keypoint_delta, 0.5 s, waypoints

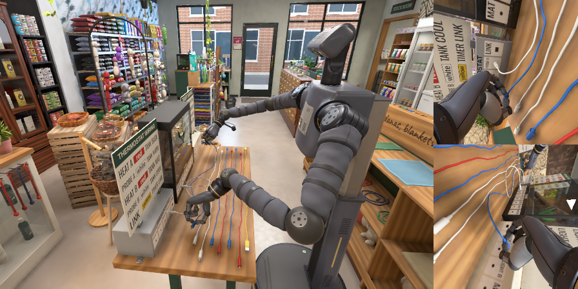R -73 564 1264, -63 77 8, -12 0 -99, 1, tips 18 35 106, 19 57 108, 6 45 62, -10 44 56, -22 42 51. L -87 605 612, -20 78 -60, 95 0 -32, 1, tips 17 -35 106, 18 -58 108, 7 -45 63, -10 -43 56, -22 -42 51. Base. Camera 1526, 0 41 91, 100 0 0

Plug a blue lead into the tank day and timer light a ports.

R500500500500500495501500504t501509495i501491495m500500500r500500499l500500500 L513496536474500509485500510t501492496i502509494m500500500r500500500l500500500 B500500500
